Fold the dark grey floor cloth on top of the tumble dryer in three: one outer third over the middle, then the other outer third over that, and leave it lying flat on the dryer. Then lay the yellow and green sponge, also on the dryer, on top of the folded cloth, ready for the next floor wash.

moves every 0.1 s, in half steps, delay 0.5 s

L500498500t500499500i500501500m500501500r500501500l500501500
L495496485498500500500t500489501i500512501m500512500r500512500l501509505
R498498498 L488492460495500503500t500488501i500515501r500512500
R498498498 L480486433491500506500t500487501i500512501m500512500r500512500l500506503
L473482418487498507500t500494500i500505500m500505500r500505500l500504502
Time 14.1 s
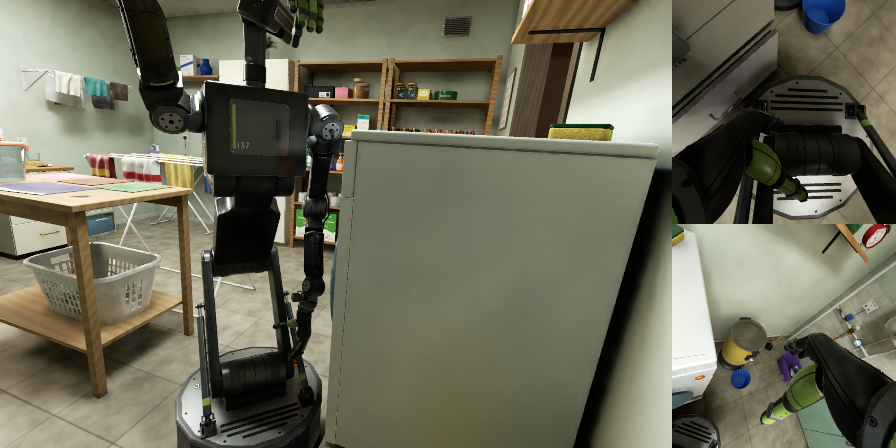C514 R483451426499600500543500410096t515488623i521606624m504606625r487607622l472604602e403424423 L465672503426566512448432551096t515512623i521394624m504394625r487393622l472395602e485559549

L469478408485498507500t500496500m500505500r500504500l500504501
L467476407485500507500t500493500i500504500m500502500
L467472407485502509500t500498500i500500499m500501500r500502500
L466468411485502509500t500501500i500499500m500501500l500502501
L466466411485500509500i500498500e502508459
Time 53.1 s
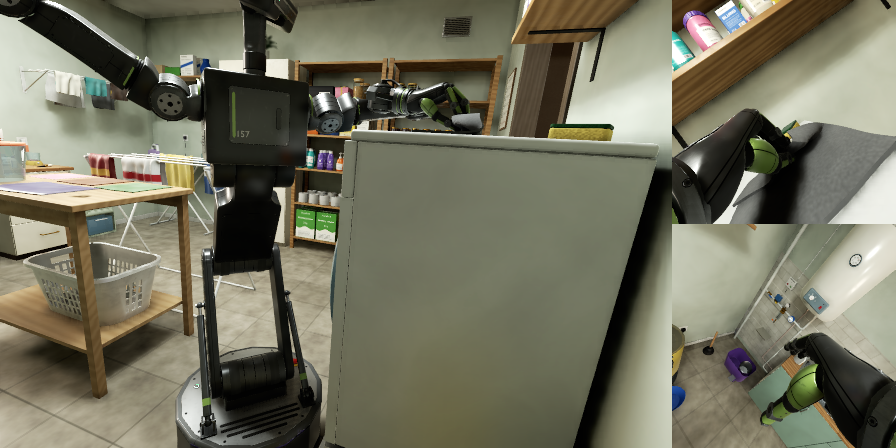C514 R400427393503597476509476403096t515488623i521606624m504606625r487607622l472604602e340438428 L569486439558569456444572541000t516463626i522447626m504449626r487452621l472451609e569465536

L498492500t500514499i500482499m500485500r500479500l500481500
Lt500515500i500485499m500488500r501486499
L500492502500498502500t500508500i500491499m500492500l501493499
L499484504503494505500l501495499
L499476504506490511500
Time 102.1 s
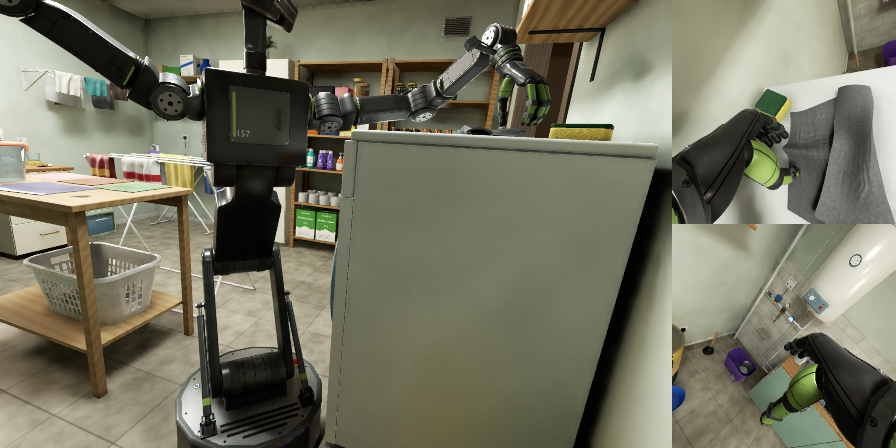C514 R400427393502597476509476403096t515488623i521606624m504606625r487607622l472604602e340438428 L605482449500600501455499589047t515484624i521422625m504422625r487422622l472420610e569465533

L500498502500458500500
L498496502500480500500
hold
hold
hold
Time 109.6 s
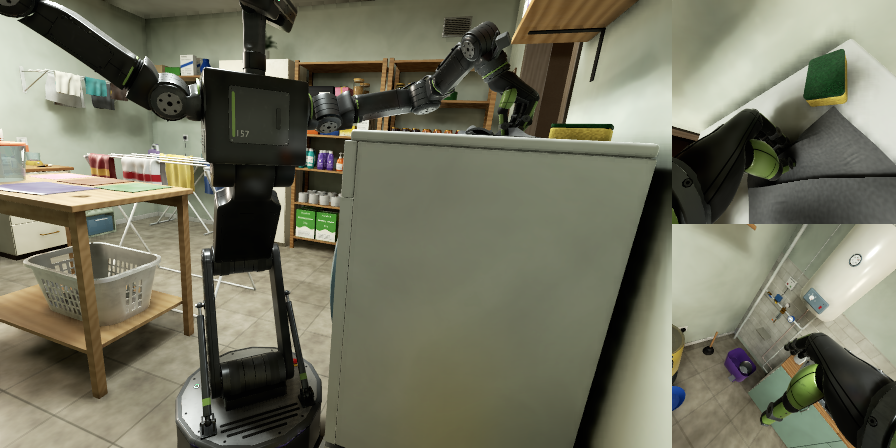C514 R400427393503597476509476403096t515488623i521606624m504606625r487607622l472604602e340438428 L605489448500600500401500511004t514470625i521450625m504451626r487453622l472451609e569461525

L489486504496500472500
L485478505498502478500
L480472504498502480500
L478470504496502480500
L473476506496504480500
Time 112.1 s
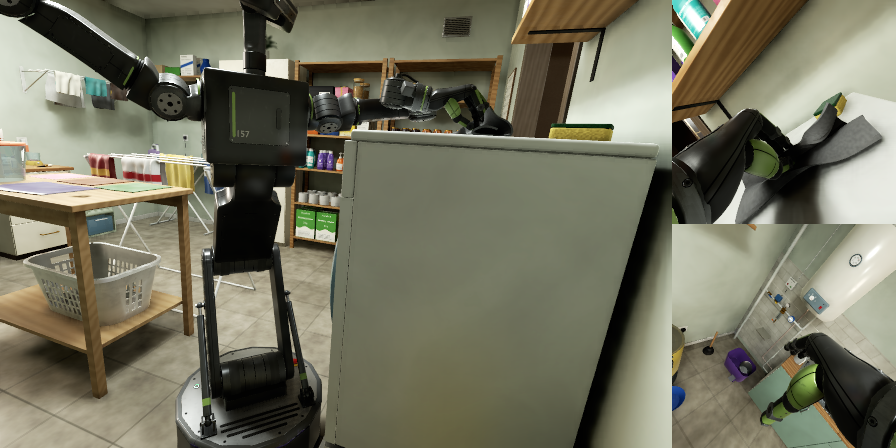C514 R400427393503597476509476403096t515488623i521606624m504606625r487607622l472604602e340438428 L587485451569571485431571515004t515468625i521448626m504450627r487453622l472451609e570467531

L500498502r500499500
L500496502t500498499i500498500m500497499r500492501l498493501
L500494502t500506499i500487501m500487500r499482501l499483501
L500494502t500512499i500481499m500476501r499476500l500477500
L498494502t500513500i500484500m501481500r501482499
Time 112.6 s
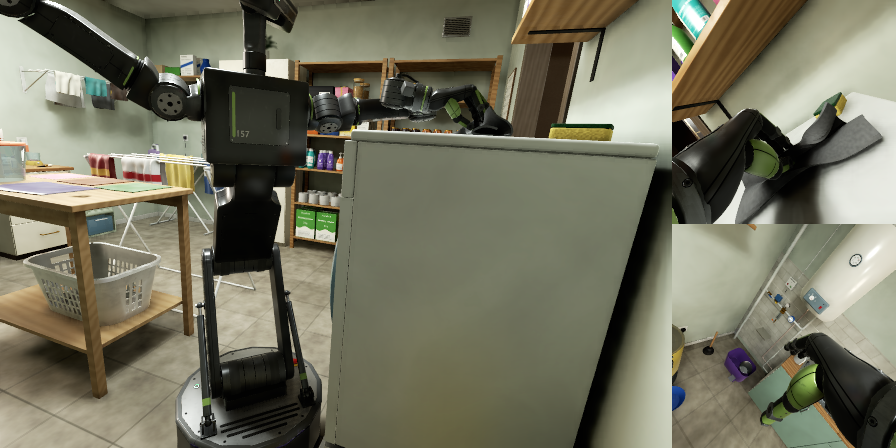C514 R400427393503597476509476403096t515488623i521606624m504606625r487607622l472604602e340438428 L587485451569571485431571515004t515468625i521448626m504450627r487453622l472451609e570467531

L498494500t500510500i500489499m501489499r501490499
L498494500t500508500l501495499
L498494502
L498494502
L496494503
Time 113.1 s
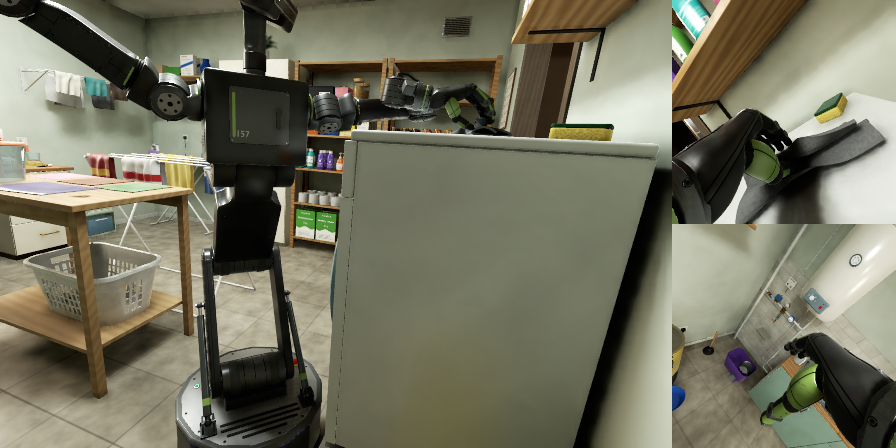C514 R400427393503597476509476403096t515488623i521606624m504606625r487607622l472604602e340438428 L587484451569571485431571515026t515475624i521434626m503432627r486432622l471431610e570467532

L486492503
L476488505t500501501i500501500m500501500r500503500l500504500
L473486506t500494500i500503500m500502499r500506500l500506500
L473486506t501488499i499505499m500504499
L473486506t501486498i499506499m500504499r500504500l500504500
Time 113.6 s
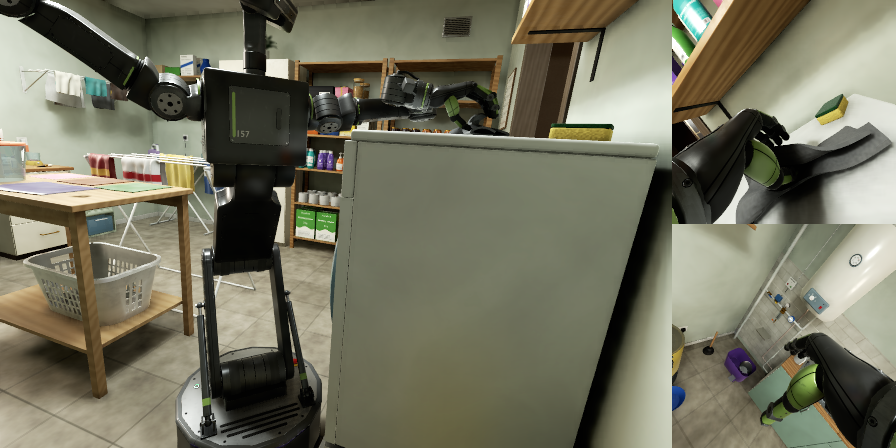C514 R400427393502597476509476403096t515488623i521606624m504606625r487607622l472604602e340438428 L587483451569571485431571515041t515482624i521426625m504426626r487426622l472424609e570466532

L475484507t500492499m500503500r500503500l500503500e496472493
L485476505502500510500t500498500m500503500r500503500l500504500e494468499
L496466503507500523500t500502500r500504500
L508460500509502535500l501503500
L516456499511504543500t500502501i501500501
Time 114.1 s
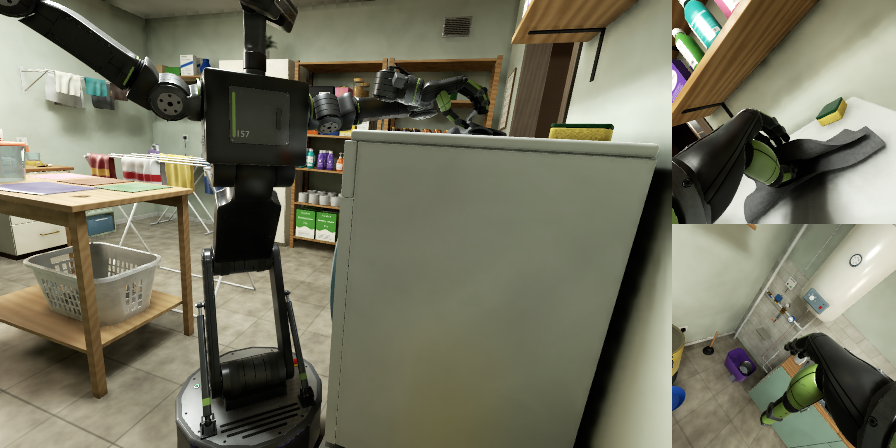C514 R400427393502597476509476403096t515488623i521606624m504606625r487607622l472604602e340438428 L581480452569571485431571515031t515475624i521430625m504429625r487432622l472429609e570465529

L524460497511506545500t499502501r500501500
L530468496511510543500t500502501l500501500
L535474493511512543500m500501500r500502500l500502500
L535478493510512541500i500501500
L529482494509510533500
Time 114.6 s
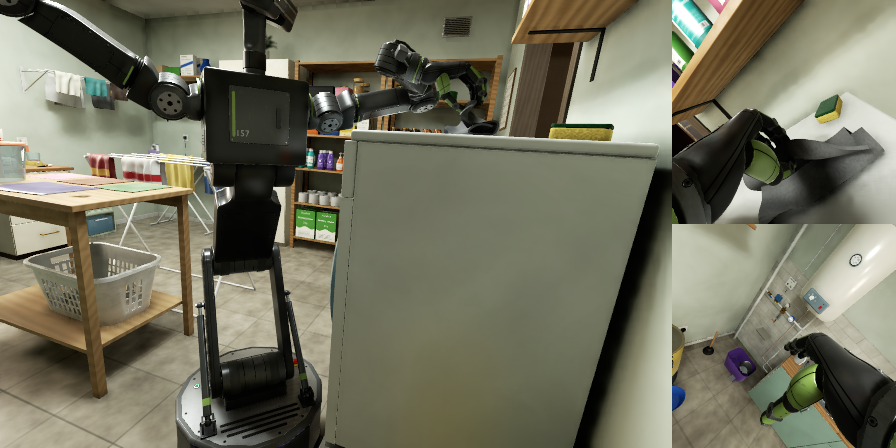C514 R400427393503597476509476403096t515488623i521606624m504606625r487607622l472604602e340438428 L579473452554584488419555519024t516472623i520433624m504433625r487437622l472434609e568459530

L520488498507506523500t500505500i500493500m500493501r500491500l500489500
L510492500
L500496502500500502500r500491500l500490500
Lr500494500
hold
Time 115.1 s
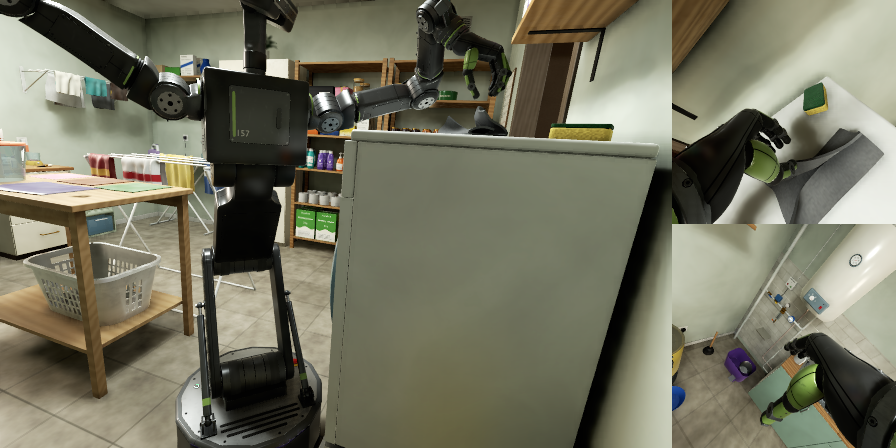C514 R400427393503597476509476403096t515488623i521606624m504606625r487607622l472604602e340438428 L587466450515599495406515532026t515474624i521434625m504434625r487439622l473437609e568455530

hold
hold
hold
hold
hold
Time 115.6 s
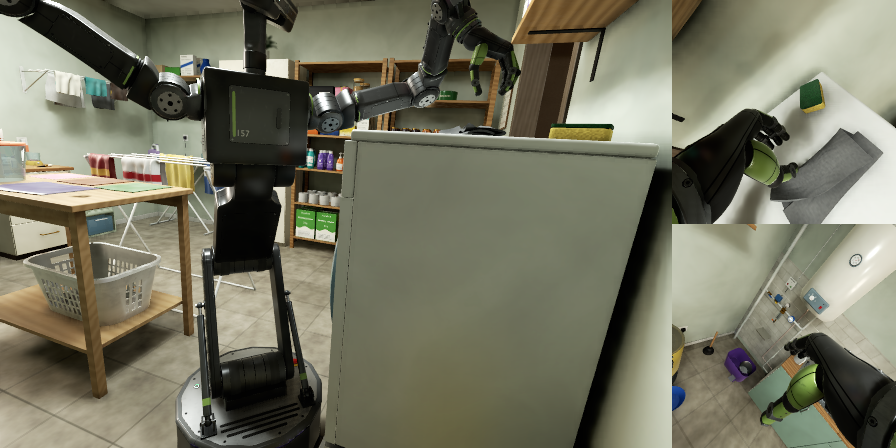C514 R400427393503597476509476403096t515488623i521606624m504606625r487607622l472604602e340438428 L589465450507600497406507534037t515479624i521427625m504427626r487427622l473425609e567454528

L504502511500492500500t500492500i500507500m500508500r500508500l500507500
L512506520500482502500t500496500i500502500m500502500r500507500l500506500
L518510527500474502500t501487498i499507499m500504499r500506500l500506500e497496507
L522514530500470502500t500496500i500505500m500506500r500506500l500505500e498500511
L523514534498468502500m500505500l500505500
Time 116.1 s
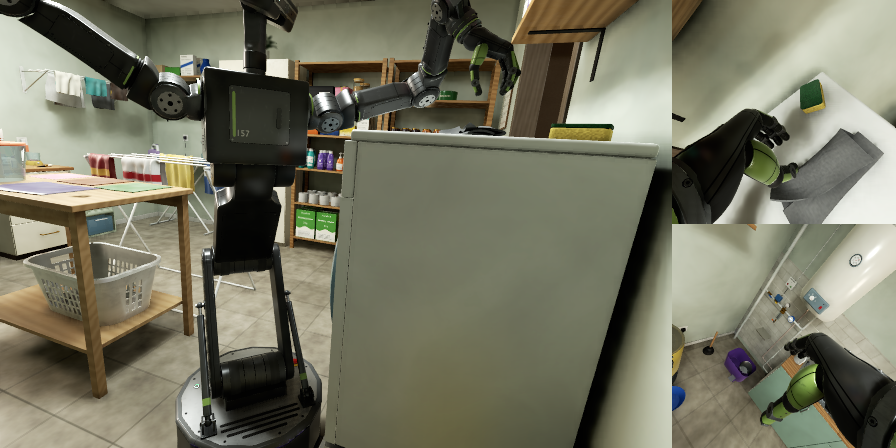C514 R400427393502597476509476403096t515488623i521606624m504606625r487607622l472604602e340438428 L589465450507600497406507533038t515479624i521427625m504427626r487426622l473425609e567454528

L523514534501468504500t499500501i500504500m500505500l500504500
L523514534501468504500t500496499m500502499
L523516532501466504500t501484495i499509497m500505498
L521518533500466502500t500496499i500502500m500501500
L521520533500468502500t501491497i500505498m500503499e499500506
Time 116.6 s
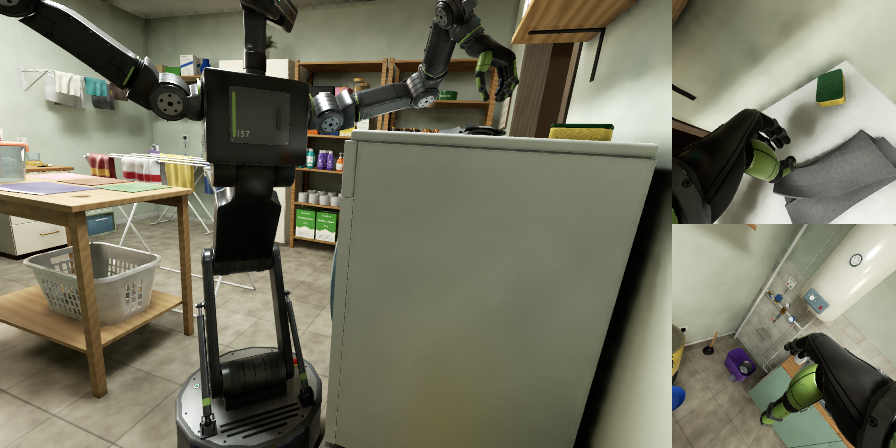C514 R400427393502597476509476403096t515488623i521606624m504606625r487607622l472604602e340438428 L593468456506600499401506513020t516469624i521434625m504434626r487436622l472433609e567454529

L521532533498470502500t499504502i500498501m500499501e497500517
L516544529498472502500t500495498i500503499m500502499e499504515
L506548519500482502500t499505502i500497501m500499500
L496542509t499507502i500497501m500499500
L482522504m500499501
